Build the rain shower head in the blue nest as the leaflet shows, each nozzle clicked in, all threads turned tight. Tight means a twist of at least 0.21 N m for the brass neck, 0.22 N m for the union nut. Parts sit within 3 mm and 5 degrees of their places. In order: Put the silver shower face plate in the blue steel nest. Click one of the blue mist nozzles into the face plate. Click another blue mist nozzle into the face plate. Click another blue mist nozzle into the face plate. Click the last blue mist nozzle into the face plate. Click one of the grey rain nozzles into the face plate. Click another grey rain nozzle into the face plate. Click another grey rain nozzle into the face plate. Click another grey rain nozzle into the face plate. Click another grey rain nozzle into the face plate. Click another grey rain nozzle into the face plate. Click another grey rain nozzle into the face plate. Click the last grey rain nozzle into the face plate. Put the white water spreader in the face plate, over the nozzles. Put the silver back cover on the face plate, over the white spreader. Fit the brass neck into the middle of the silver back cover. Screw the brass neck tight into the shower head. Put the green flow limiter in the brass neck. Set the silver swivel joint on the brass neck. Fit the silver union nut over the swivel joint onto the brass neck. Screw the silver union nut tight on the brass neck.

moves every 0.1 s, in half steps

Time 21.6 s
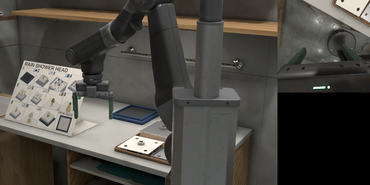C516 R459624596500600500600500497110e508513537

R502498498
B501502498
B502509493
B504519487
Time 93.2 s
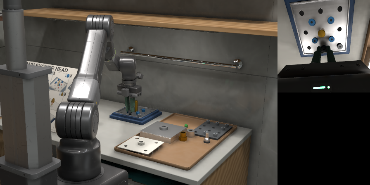C516 R489661728503600505585500447016e461551652

hold
hold
hold
R503498497
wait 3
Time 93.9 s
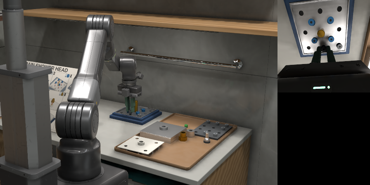C516 R489661728503600505585500447016e461551652

R501502497
R501504497
R499506498
R499506498
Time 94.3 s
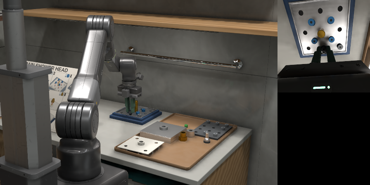C516 R489662728504600505585500447016e461552652

R501510497
R501514497
R501516497
R501518497
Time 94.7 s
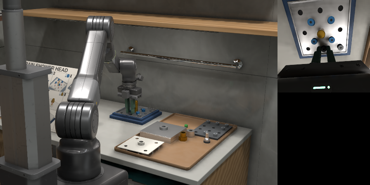C516 R489663728504600506585500447016e461553653

hold
hold
R499504498
R499496498
hold
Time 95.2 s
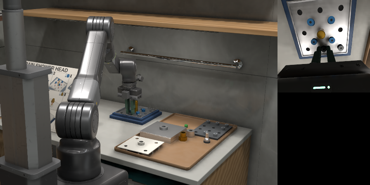C516 R489664728504600505585500447016e461553653

hold
R500496496
hold
R501496497500500500510
R501496497500500500506
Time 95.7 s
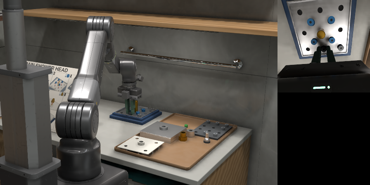C516 R489664728504600505585500447016e461553653

hold
hold
hold
hold
R499496498
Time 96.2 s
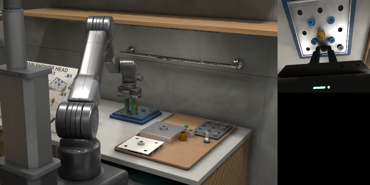C516 R489664728504600505585500447022e461553653

R501486497
R506472493
R523464482
R543464468500500500506
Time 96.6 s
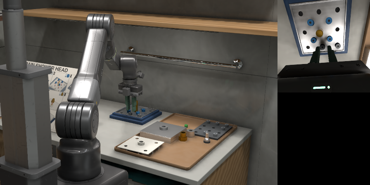C516 R491659727504600506585500447022e462550650

R567470454
R583476445
R590484440
R591490439
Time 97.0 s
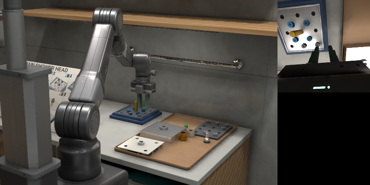C516 R505654718503600505585500447028e471544644

R591494439498500501500
R591494437
R591496437498500501500
R591498437498500501500
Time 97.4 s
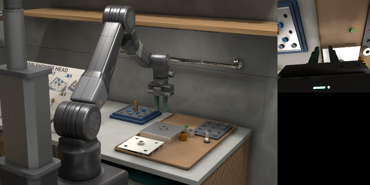C516 R527653703503600505585500447028e481542638

R591500437496500502500
R590500440
R590502440496500500500
R589504438
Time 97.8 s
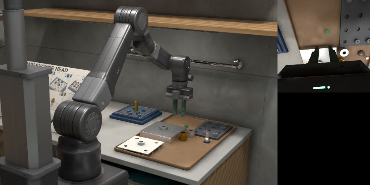C516 R544653692501600503585500447028e492543633

R589508438498500501500
R588512441498500501500
R579518446498500501500
R567524454498500501500
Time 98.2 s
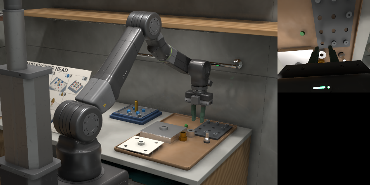C516 R565657678500600501585500447028e504547629

R545526468
R522524484
R507512495
hold
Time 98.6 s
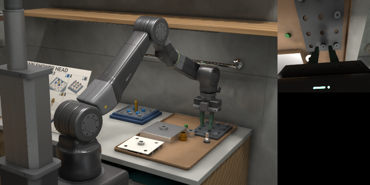C516 R572661674500600500585500447028e509551629

hold
hold
R497500499498500501500
hold
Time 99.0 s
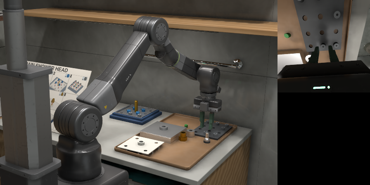C516 R572661674500600500585500447028e509551629

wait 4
R497498499
R496498500
hold
hold
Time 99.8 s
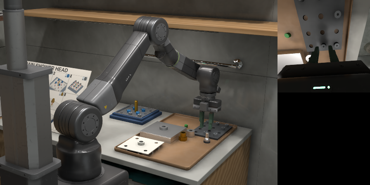C516 R572662674500600500585500447028e509551629

hold
R497508499
R497518499
R497524499
R499520498
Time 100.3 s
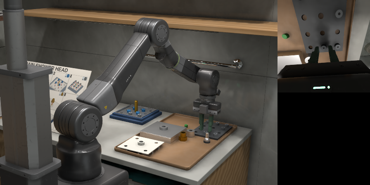C516 R571665674500600499585500447028e510552630

R499512498
hold
hold
R498498501502500499472
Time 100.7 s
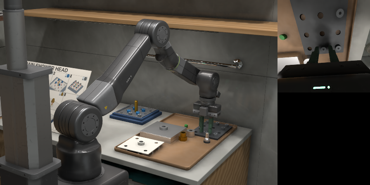C516 R572667674500600499585500447028e510553630

hold
hold
hold
hold
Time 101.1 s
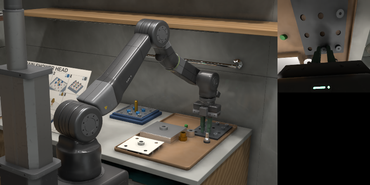C516 R572667674500600500585500447016e510553630

hold
R499496498
R499484498
R496470500
R481460511
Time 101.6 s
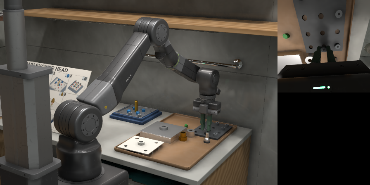C516 R571664674500600500585500447016e509552630

R462458523
R438464538
R417472551
R406480560498500501500
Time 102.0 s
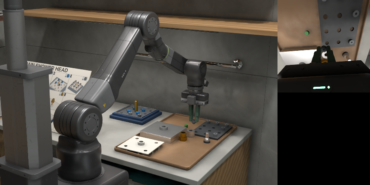C516 R557656683500600500585500447016e501546631

R405482563
R404488561
R403490559
R404492561
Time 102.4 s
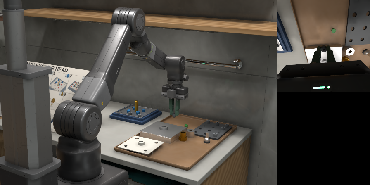C516 R536654697500600499585499447016e489544636

R404492561
R404494561
R404496561
R404498561
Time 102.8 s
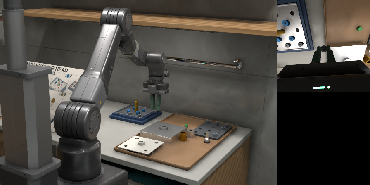C516 R516653710500600499585499447016e477544642

R406498560
R406500560
R404502561
R404506561
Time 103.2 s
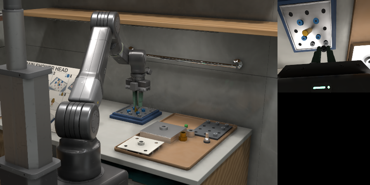C516 R495653724500600499585499447016e466548648

R407510557
R417518551
R431524543
R459528526
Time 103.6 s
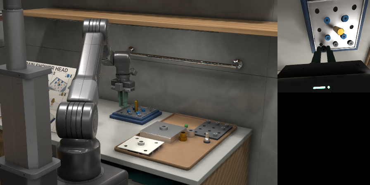C516 R480657734500600499585499447016e457555655

R482528510
R496516500
hold
hold
hold
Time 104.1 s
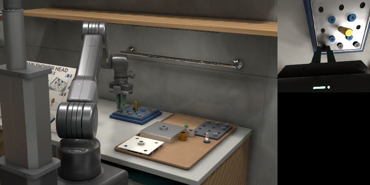C516 R477661735500600499585500447016e456558657

hold
hold
R503498497
R505498496
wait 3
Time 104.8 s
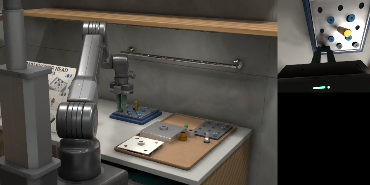C516 R478661735500600499585500447016e456558657

R499502498
R499506498
R501506497
R501506497
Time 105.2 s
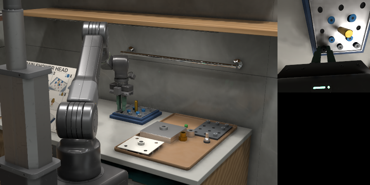C516 R478662735500600499585500447016e456558657

R500508496
R500512496
R500516496
R500518496
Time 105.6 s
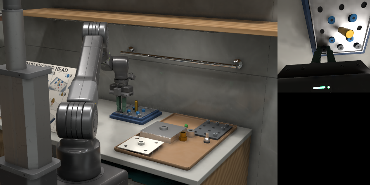C516 R478663735500600500585500447016e456559657

hold
hold
R500502496
R500496496
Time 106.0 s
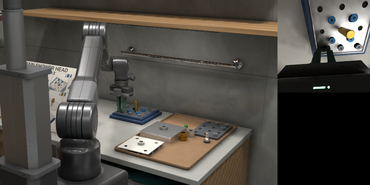C516 R478664735500600500585500447016e456559657

R500494496
hold
hold
R500494496500500500510
R500494496500500500506
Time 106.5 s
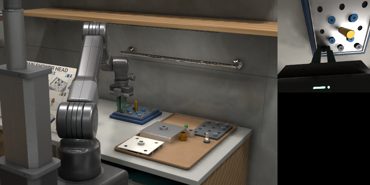C516 R478664735500600500585500447016e456559657

hold
hold
R502492499
R502480499
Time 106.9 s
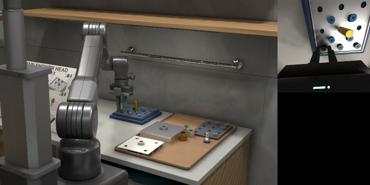C516 R478663735500600500585500447022e456559657

R516470491
R538466482502500499500
R564468471504500498506
R584474462504500498500
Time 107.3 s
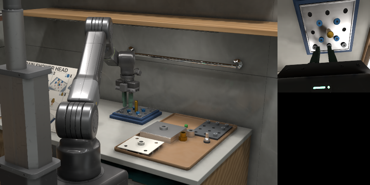C516 R485657732501600501585500447022e460554653

R597480458504500498500
R603486456503500497500
R603490456503500497500
R600492455503500497500
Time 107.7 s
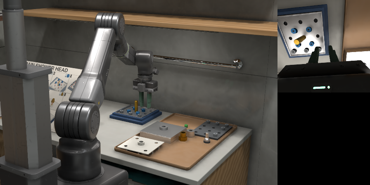C516 R509654722502600504585500447028e471549648

R602494454503500497500
R603496456504500498500
R603498456504500498500
R601498457503500497500
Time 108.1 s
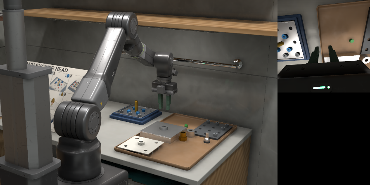C516 R532653713504600506585500447028e482548643

R600498455503500497500
R600500455503500497500
R601500457505500496500
R601500457
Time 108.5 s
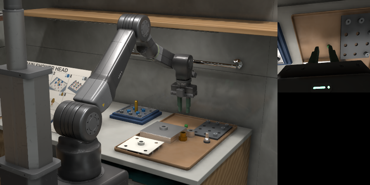C516 R554654704506599509585500447028e494549639

R601502457504500498500
R601504457
R598506456
R598508456
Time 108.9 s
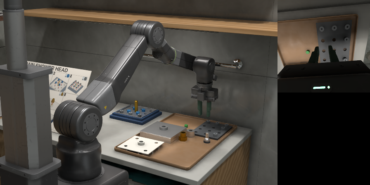C516 R575655694506599510585500448028e506555635

R595514457
R586520463
R564524472
R538524482
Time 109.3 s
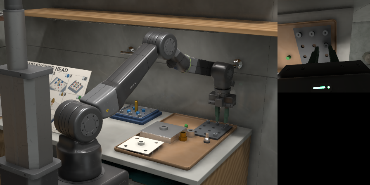C516 R592660687506599510585500447028e517564633

R516518491
hold
hold
hold
hold
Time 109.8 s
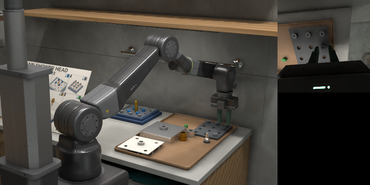C516 R593662687506599510585500447028e519567633

hold
R496498500
R494498501
hold
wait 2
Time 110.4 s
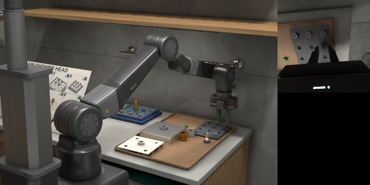C516 R593662687506599510585500447028e518566633

R499508498
R499518498
R497522499
R498520501
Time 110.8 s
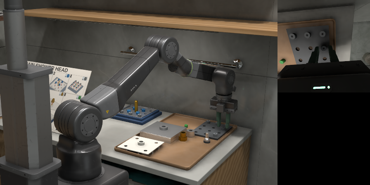C516 R593665687506599510585500447028e519568634

R497512499
R499504498
hold
R497498499500500500472
hold
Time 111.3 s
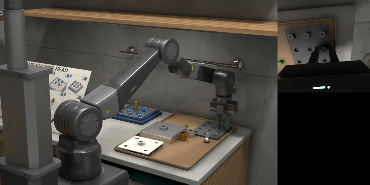C516 R593667687506599510585500447028e519569634

hold
hold
hold
hold
R497496499
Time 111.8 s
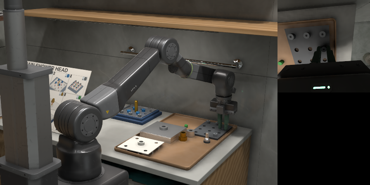C516 R593667687506599510585500447016e519569634

R497484499
R496472502
R480462509
R459462520
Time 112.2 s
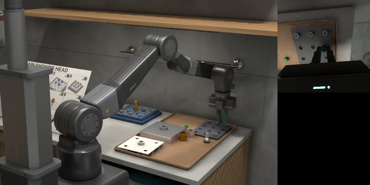C516 R590661688506599510585500447016e518566634

R432464534
R414472543
R406480549
R403486548
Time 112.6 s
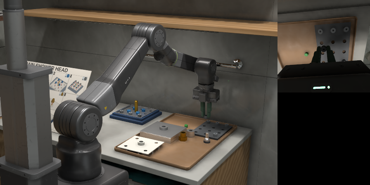C516 R572656698506599510585500447016e507557636

R403488548
R403490548
R402492551
R402496551
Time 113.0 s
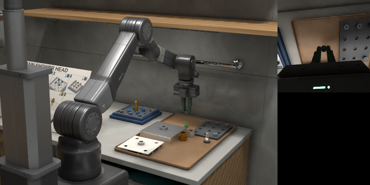C516 R554654707506599510585500447016e495552641

R403496548
R403496548
R404498550
R404502550
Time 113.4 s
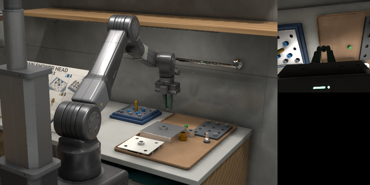C516 R533654718506599510585500447016e484551645

R403506548
R405510547
R414516543
R427520538
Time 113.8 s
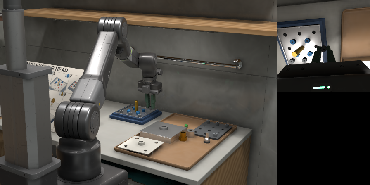C516 R511657730506599510585500447016e473553650

R451524523
R476522510
R492512501
hold
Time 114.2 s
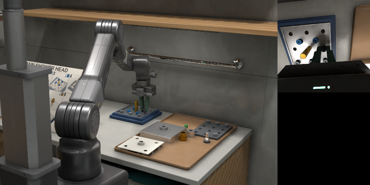C516 R506661733506599510585500447016e470556653

hold
R501498497
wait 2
R503498497
hold
R503500497
hold
